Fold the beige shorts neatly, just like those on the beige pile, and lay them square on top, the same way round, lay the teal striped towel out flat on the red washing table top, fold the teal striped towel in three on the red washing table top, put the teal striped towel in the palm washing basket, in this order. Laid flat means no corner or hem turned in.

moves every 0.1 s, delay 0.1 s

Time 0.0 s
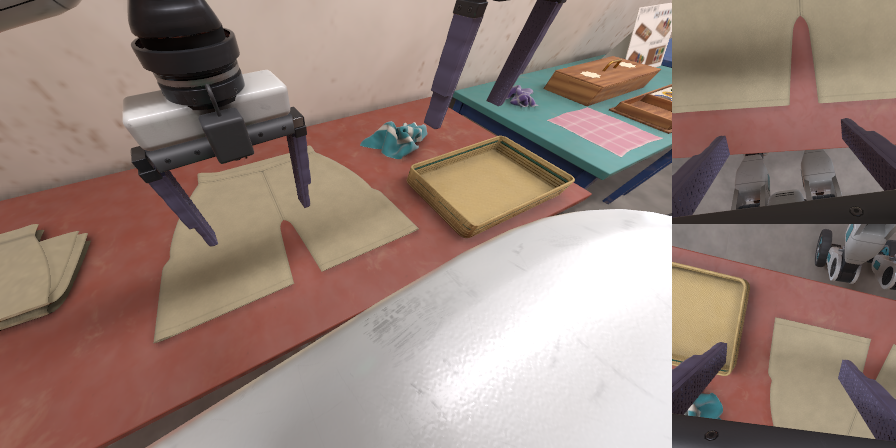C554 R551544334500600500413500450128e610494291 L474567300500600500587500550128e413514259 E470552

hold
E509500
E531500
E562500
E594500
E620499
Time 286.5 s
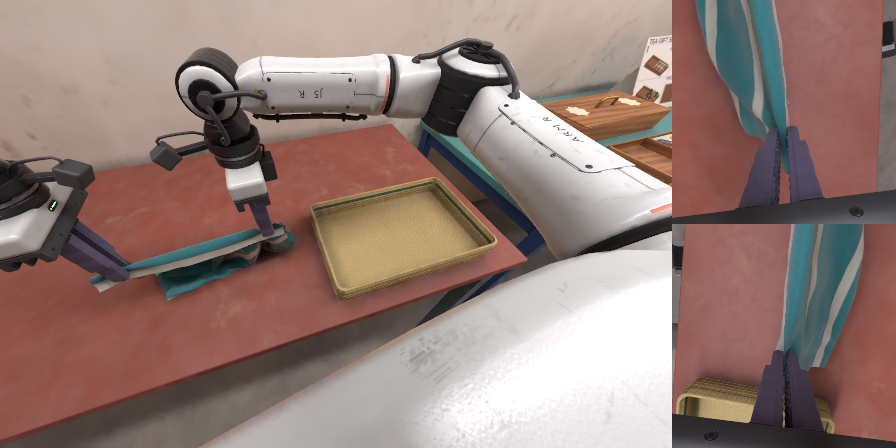C551 R467594319500600500465500593003e541530325 L406595296500600500535500406009e376529228 E475550

R506516486 L505516486
R506516485 L506516486
R506517486 L506516486
R506517486 L506517486
R505516486 L505517486
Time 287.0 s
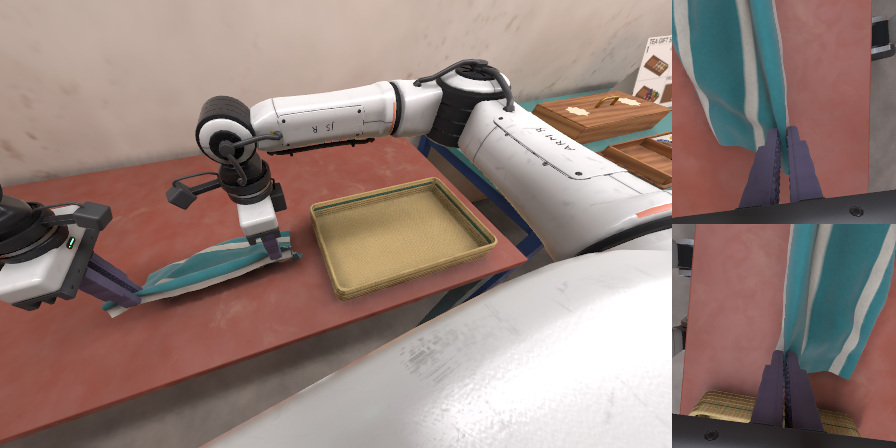C551 R470604311500600500465500593003e543535326 L409604288500600500535500406009e374533223 E475550

R505516486 L505516486
R506516486 L506516486
R506517486 L506516486
R506517486 L506517486
R506516487 L506516486e498503493
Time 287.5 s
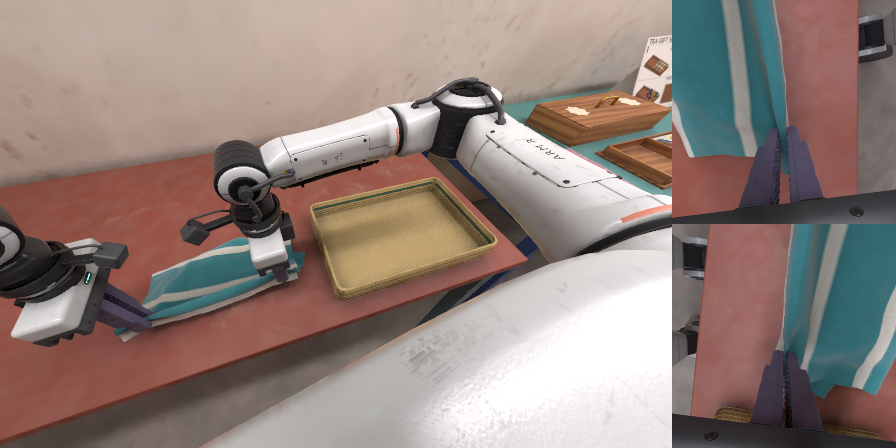C551 R473613303500600500465500594003e544539326 L412613280500600500535500406009e373537218 E475550

R504513489 L504513489
R503509492 L503509493
R502504496 L502505496
R501501499
hold
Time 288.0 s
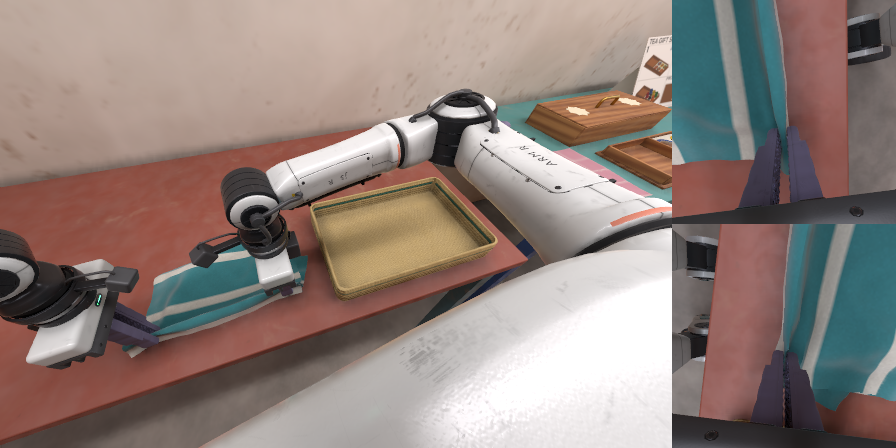C551 R475618299500600500465500593003e544542326 L414618276500600500535500406009e372538215 E475550

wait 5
E514500
E542500
E575500
E600500
E610500
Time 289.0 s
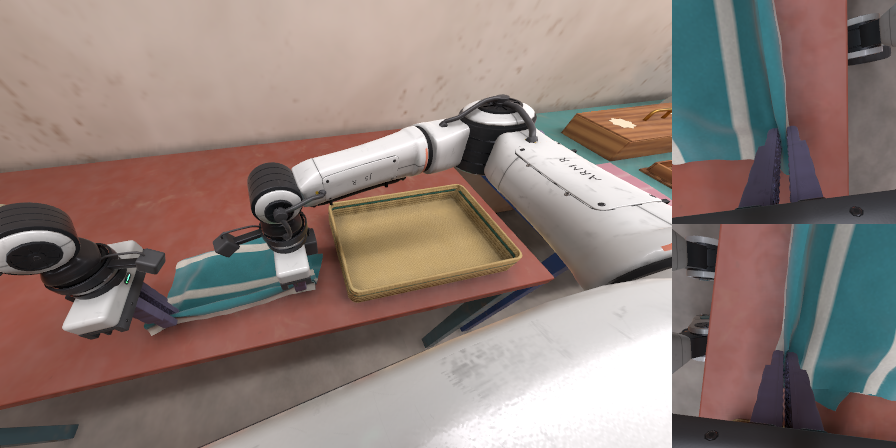C551 R485618302500600500479500598003e558542318 L422618288500600500521500402009e371538234 E484550

E600500
E572500
hold
hold
hold
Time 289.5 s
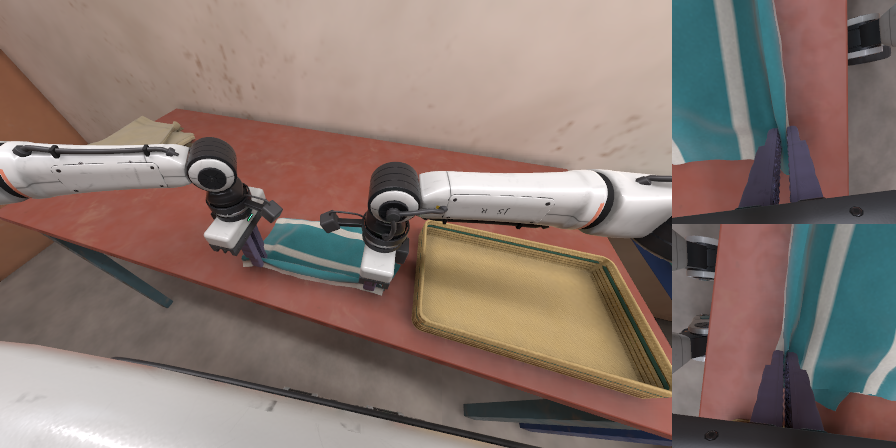C551 R521618301500600500526500597003e593542282 L458618318500600500474500404009e388538293 E511550

hold
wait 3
R500500500500500500540 L500500500500499500535
hold
L500500500500500500500
hold
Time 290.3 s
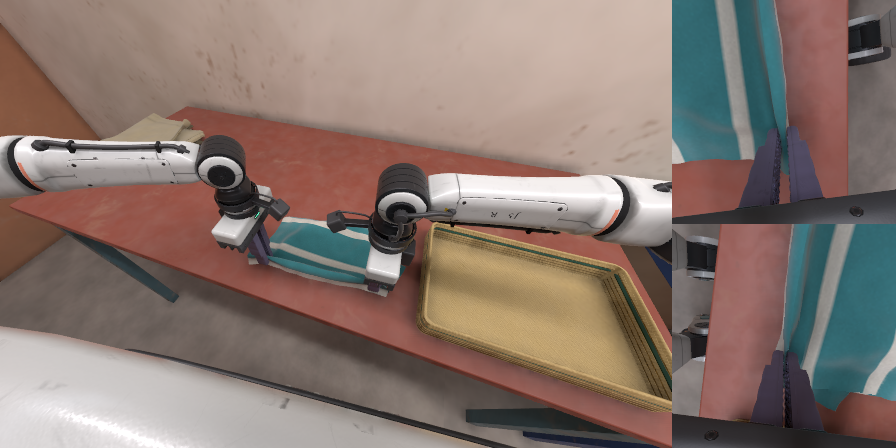C551 R522618301500600500528500596003e594542280 L460618319500600500473500404014e390538295 E512550

hold
hold
hold
hold
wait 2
R500500498 L499500499
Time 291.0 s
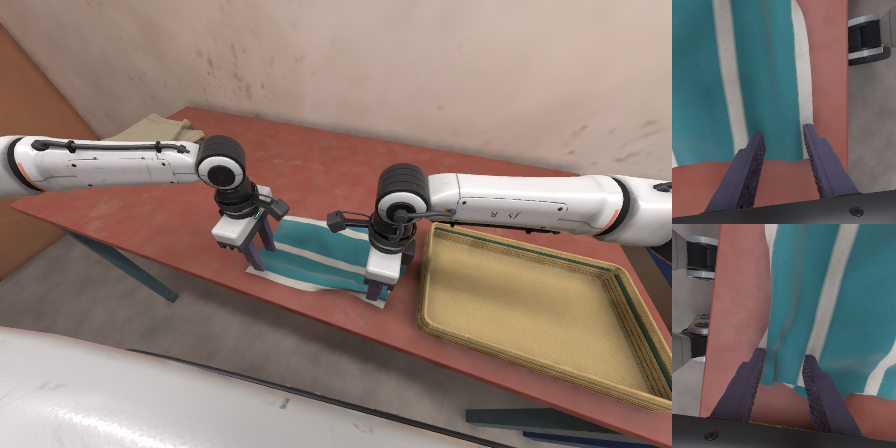C551 R522618301500600500528500596043e594542280 L460618319500600500473500404044e390538295 E512550

R499501496 L498500496
R499499494 L497498494
R501494493 L496494494
R503490494e505491498 L495490496
R503489494 L495489497
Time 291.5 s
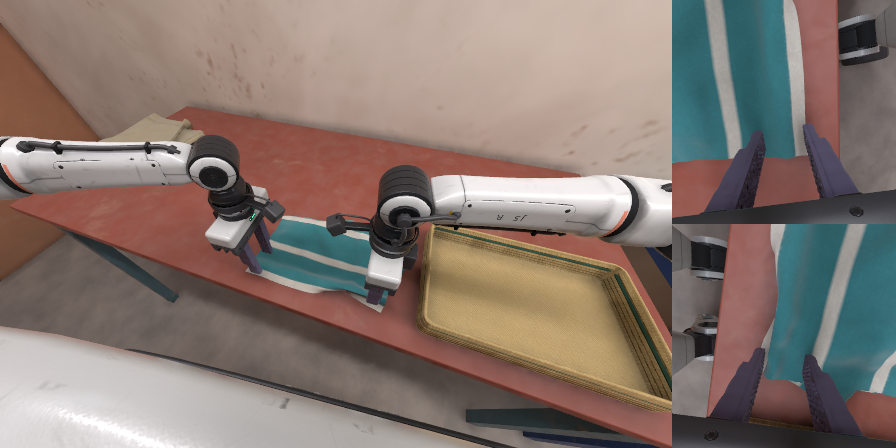C551 R522616298500600500528500596043e595542280 L458616316500600500473500404044e388538294 E512550

R503489495 L496489497
R504489496 L496489498
R503490496 L496490499
R502492497 L496492498
R502495499 L498495499
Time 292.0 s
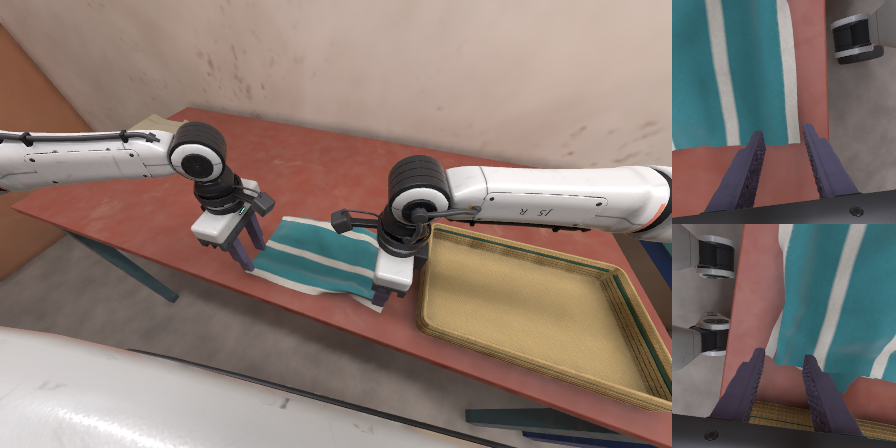C551 R524611295500600500528500596043e597539279 L456611315500600500473500404044e385536291 E512550

hold
hold
hold
R499502499501500500492 L499502500500500500492
R499504498 L498504500
R498507497501501499500 L498507500501501499500
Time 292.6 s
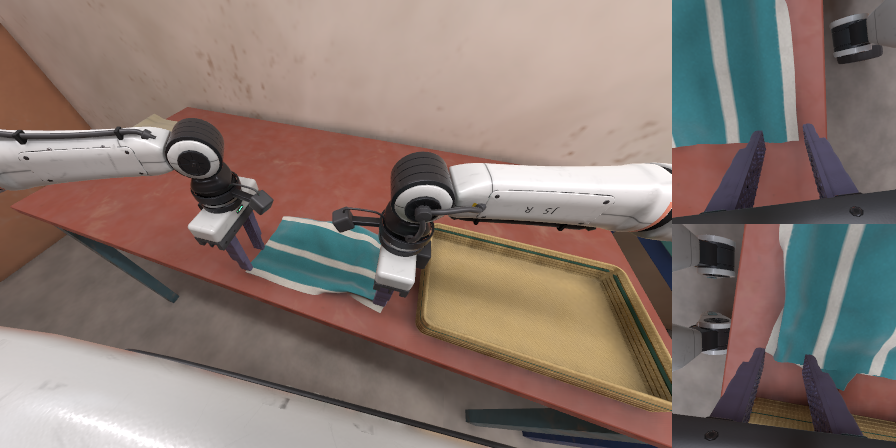C551 R524611295500600501528499596043e597538278 L455611315500600500472500404044e385536291 E512550

R498508496 L498509500501502499500
R498508495502501500500 L497510499501502500500
R498509496502502500500 L498509500501501500500
R498510496502502499500 L498509500501501499500
R498509496502502499500 L498509501501502499500
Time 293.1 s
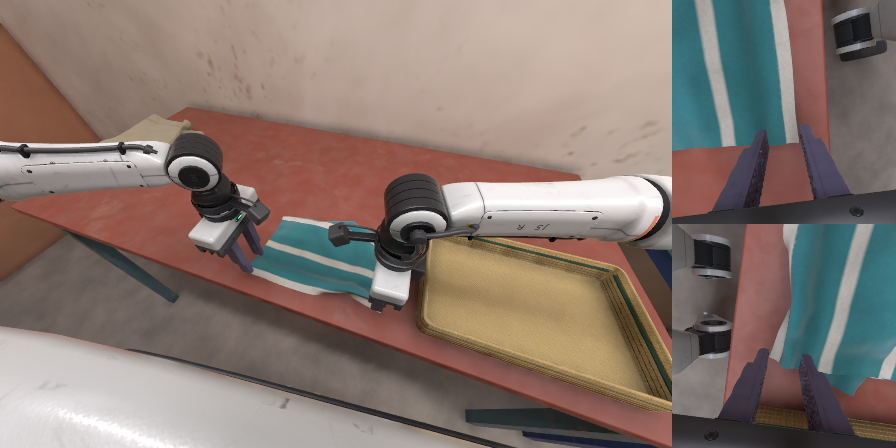C551 R523615293501600503530497595035e596540279 L454615315500600502470502405036e383538289 E512550

R498508496 L499509500
R499509496 L500509500501501500500
R499509495 L500510501
R498508495 L500509500
R498507496 L500507500
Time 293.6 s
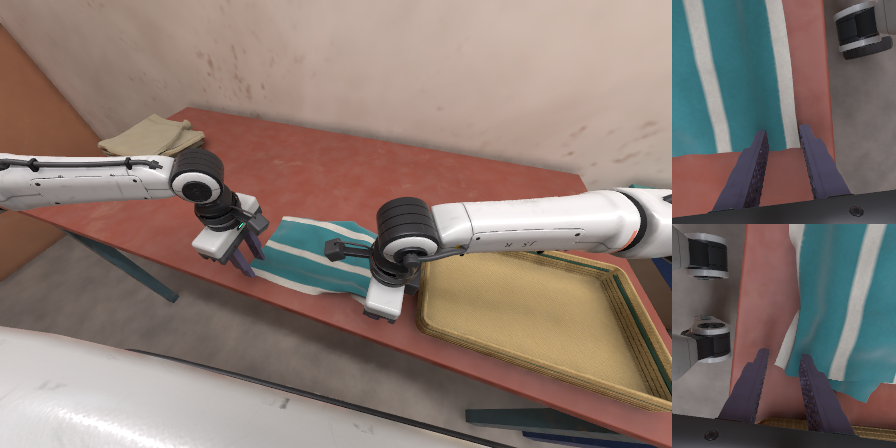C551 R522620291502600505532495595035e595543280 L453621315501600503468503405036e383540289 E512550

R499505498 L500505500
R500503499 L500503500
hold
hold
hold
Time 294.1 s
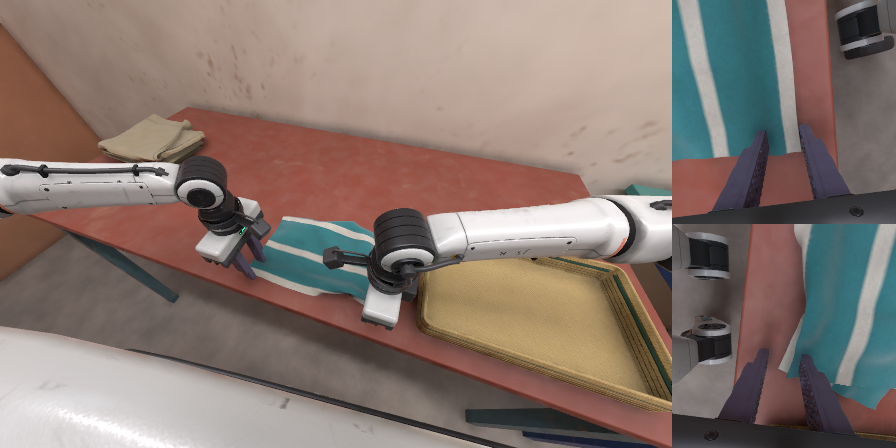C551 R522623289502600505532495595035e595544280 L454623315501600503468503405036e383541289 E512550

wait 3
R500501500 L500501500
R500502500 L500502500
R500503500 L500503500
R500503500 L500502500
R500503500 L500502500
R500502500 L500503500
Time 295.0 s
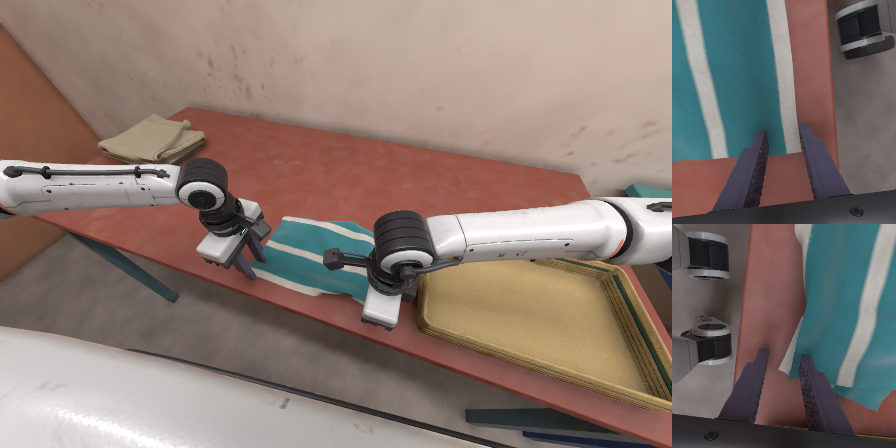C551 R522624289502600505532495595035e595545280 L453624315501600503468503405036e383541289 E512550

R500502500
R500503500 L500502500
hold
R500502500
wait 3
L501502502500500500490
L502502505500500500490
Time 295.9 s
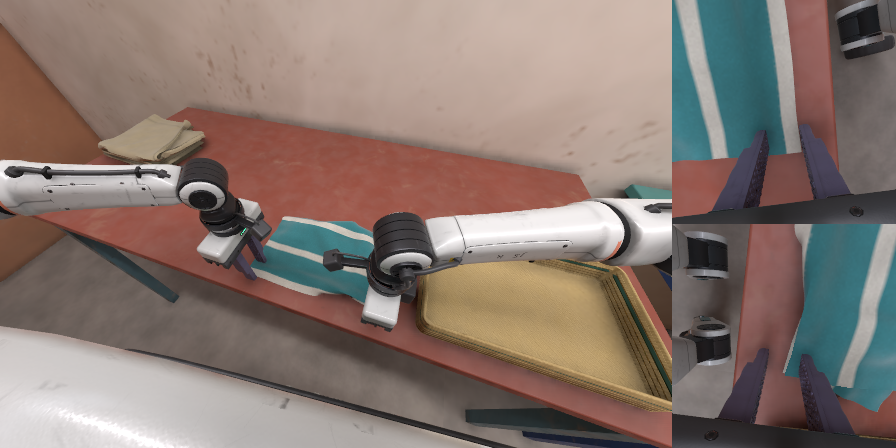C551 R522624290502600505532494595035e594545280 L454624315501600503468503405036e383541289 E512550

L502502507500500500490
L501502504500500500490
hold
hold
hold
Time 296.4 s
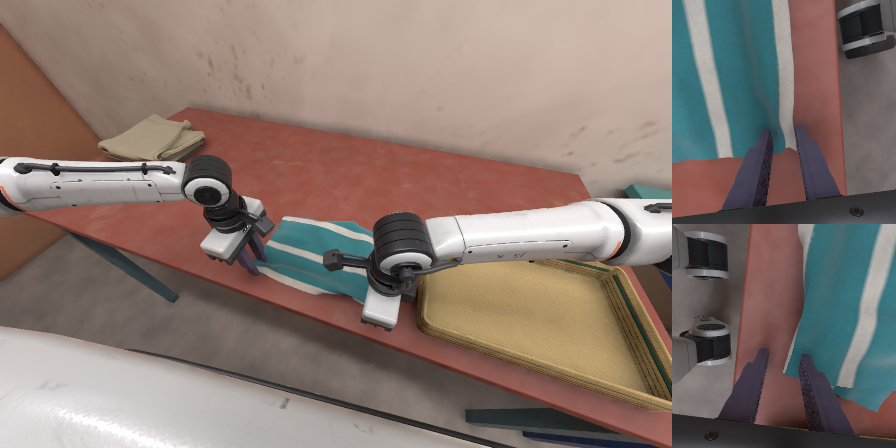C551 R522624290502600505532494595036e594545280 L454624317501600503468503405018e384541290 E512550

hold
hold
L500502502500500499491
L502502506500500500491
L502502506500500500495
L501502504500500500495
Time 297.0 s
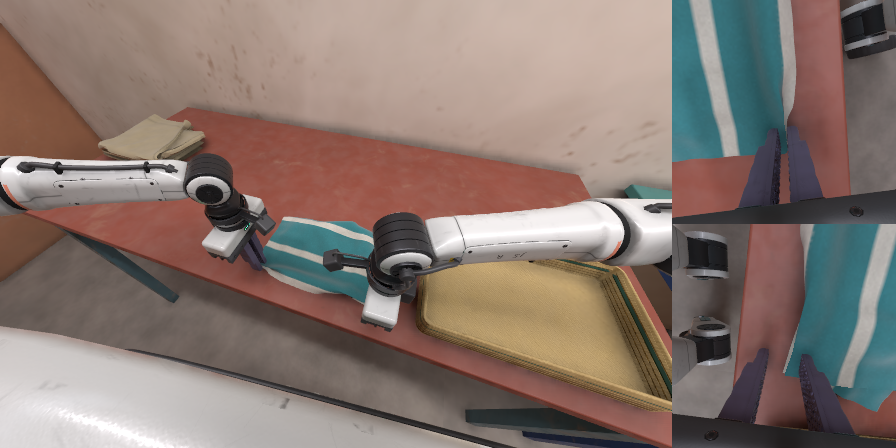C551 R522624290502600505532494595036e594545280 L455624318501600503468503405009e385541291 E512550

L500503501500500500495
hold
hold
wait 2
R500498501 L500503500499500500490
R500496501499500501500
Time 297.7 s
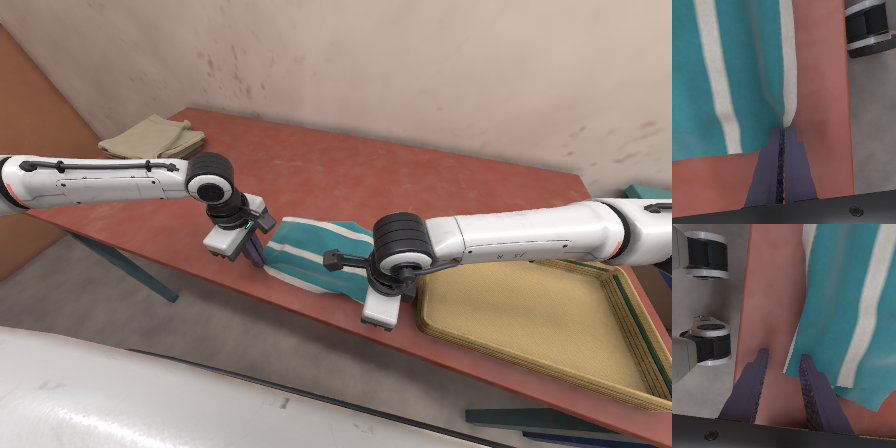C551 R522624290502600505532494595036e594545280 L455624319501600504468504405003e385541291 E512550

R500493502498500501500
R500490501497501501500
R499490499496501501500
R499491497495500502500
R498494493496500501500
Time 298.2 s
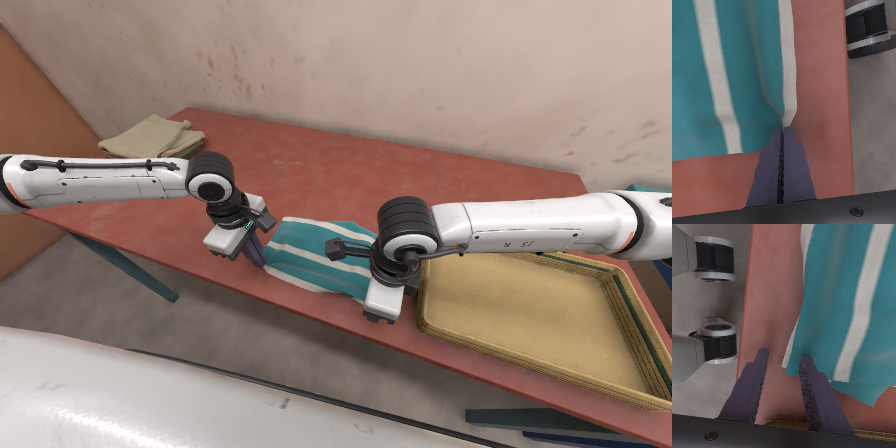C551 R522620290500600501533499595035e595544279 L455624319501600503468503405002e385541291 E512550

R497498490497500501500
R497500491497500501500
R499500493
hold
hold
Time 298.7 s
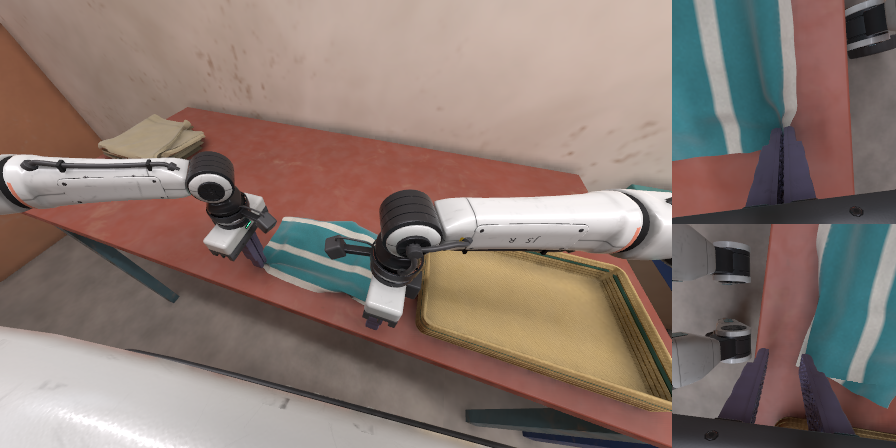C551 R520618285498600495533505594035e596544279 L455624319501600503468503405002e385541291 E512550

R500501500
hold
hold
hold
R499500500
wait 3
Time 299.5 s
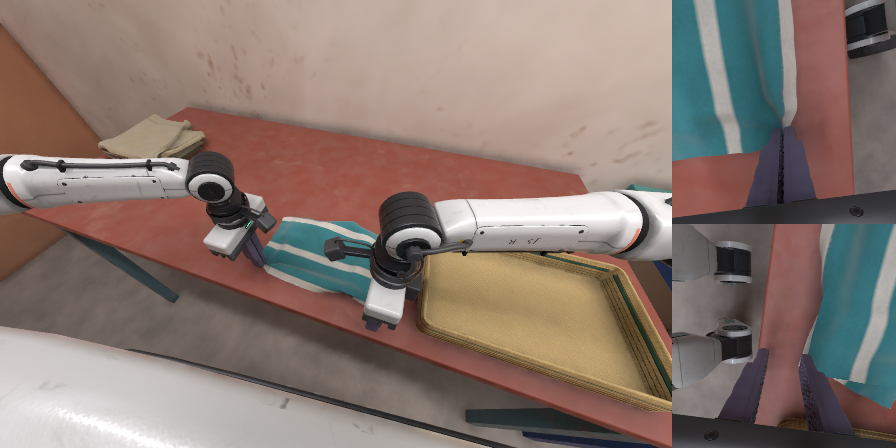C551 R520618285498600495533505594035e596544279 L455624319501600503468503405002e385541291 E512550

R500505500
R501509500
R502510499
R502509499501499500500
R501506500
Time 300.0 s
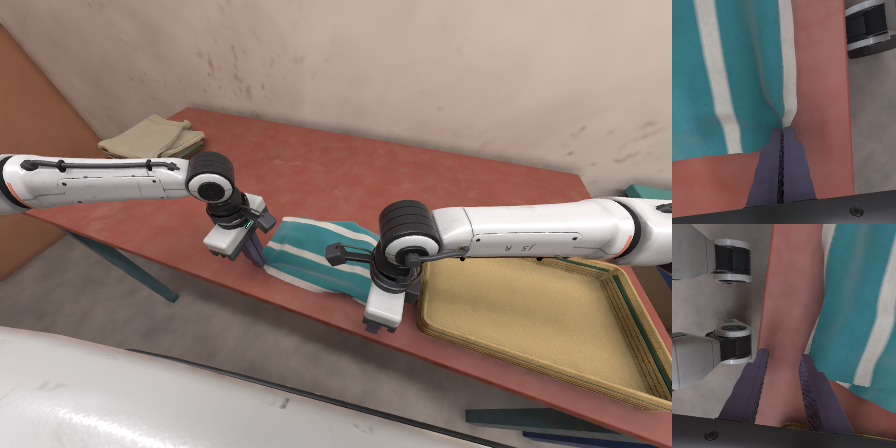C551 R521622285498600495532505594035e596546279 L455624319501600503468503405002e385541291 E512550

hold
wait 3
R500501500
R500502500
R500502500
R500502500
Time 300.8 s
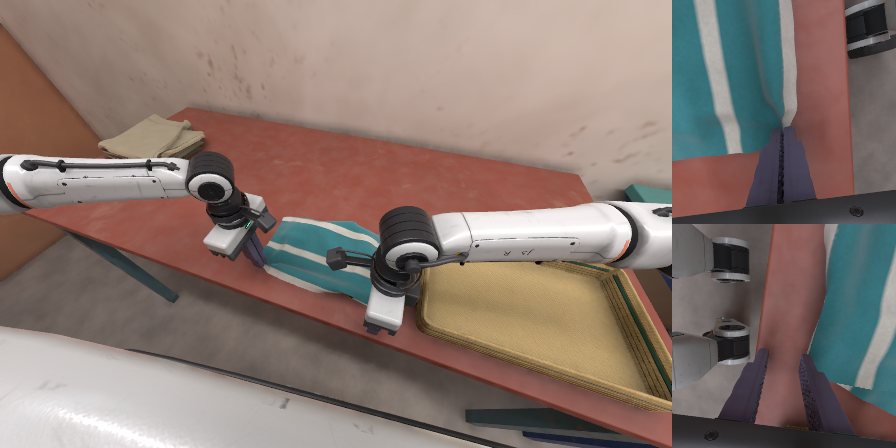C551 R521623285498600496532504595035e596546279 L455624319501600503468503405002e385541291 E512550

R500503500
R500503500
R500503500
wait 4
R500502499
R499502497
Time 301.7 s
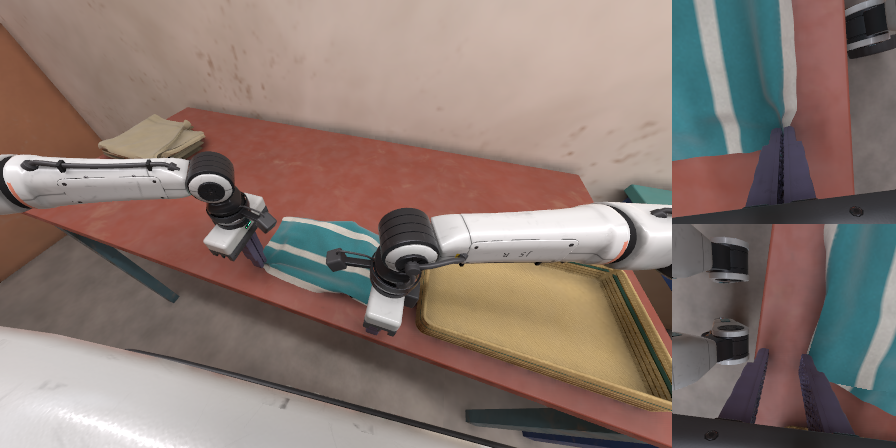C551 R521623285498600497532504595035e596547279 L455624319501600503468503405002e385541291 E512550

R498502494
R498502491
R498502490
R498502490
R498502490
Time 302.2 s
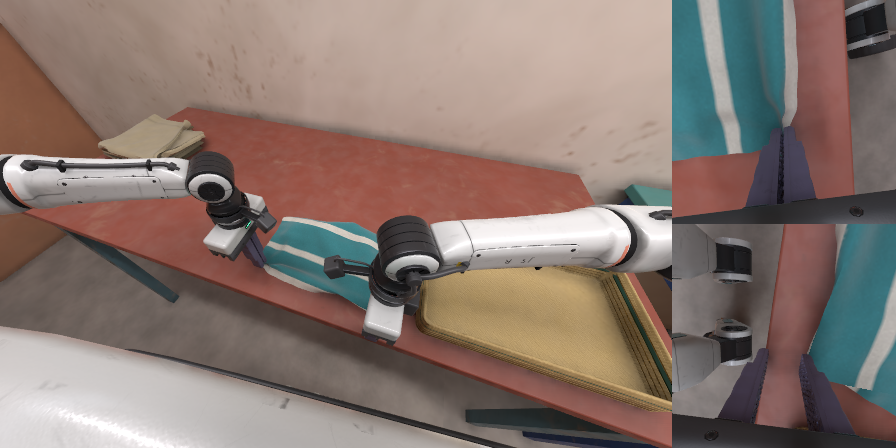C551 R520623281498600497532504595036e596547279 L455624319501600503468503405002e385541291 E512550

R498503492
R498503494
hold
hold
hold
R500499499499500500496
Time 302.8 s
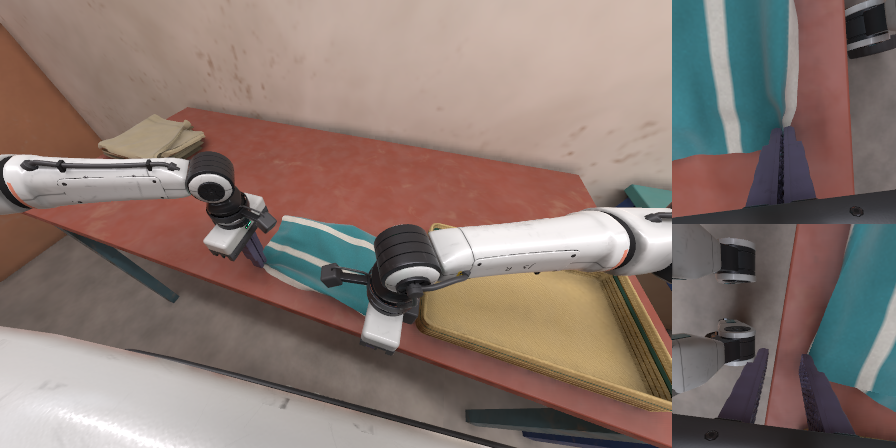C551 R519624279498600497532503595036e595547279 L455624319501600503468503405002e385541291 E512550

R500497499
R500494500499501499500
R500490501500501499500
R501491505501501499500
R502494508502501499500
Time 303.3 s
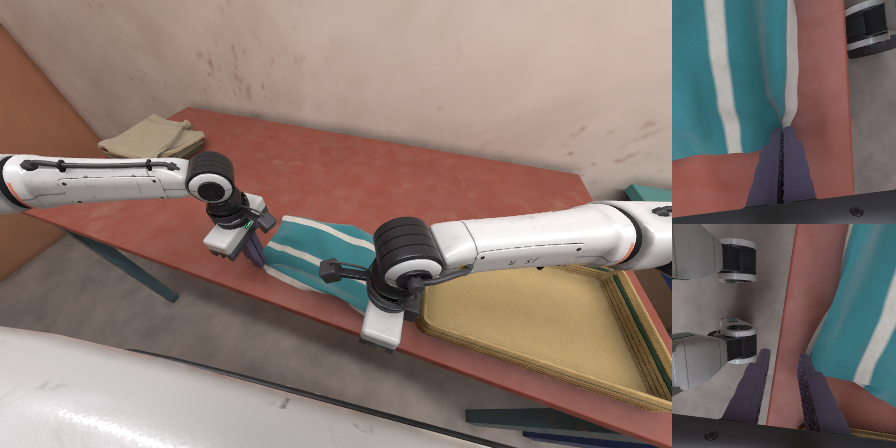C551 R519621279499600497533504594032e595546280 L455624319501600503468503405002e385541291 E512550

R503496511502501499500
R503498512502501499500
R502500511502502499500
R502503509
R502507505501501500500
